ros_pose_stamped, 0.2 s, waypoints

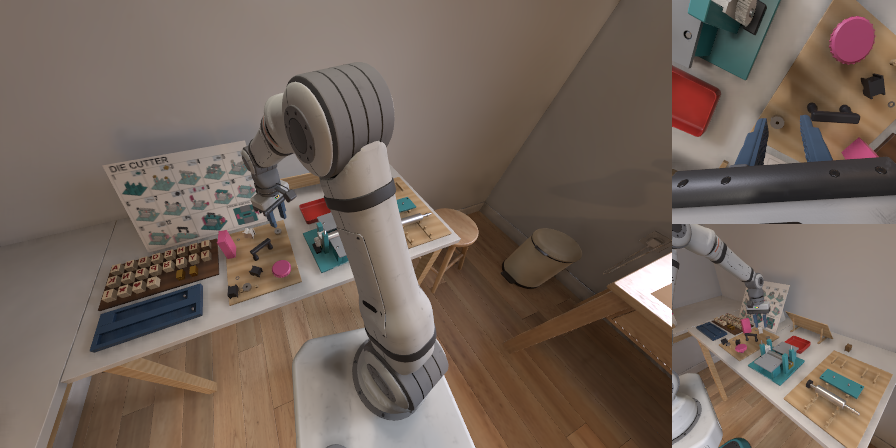R 517 223 124, -1 -1 -100, -73 68 0, 35. Base. Camera 0 135 657, 65 -13 -75, -19 -98 0
pose: {position: {x: 0.5175, y: 0.2233, z: 0.1244}, orientation: {x: 0.400, y: -0.917, z: 0.002, w: 0.005}}
gripper: {position: 0.0351}
base: {forward: 0.0000, left: 0.0000, turn_left: 0.000}

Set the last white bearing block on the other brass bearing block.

pose: {position: {x: 0.5388, y: 0.2741, z: 0.1092}, orientation: {x: 0.474, y: -0.880, z: -0.001, w: 0.003}}
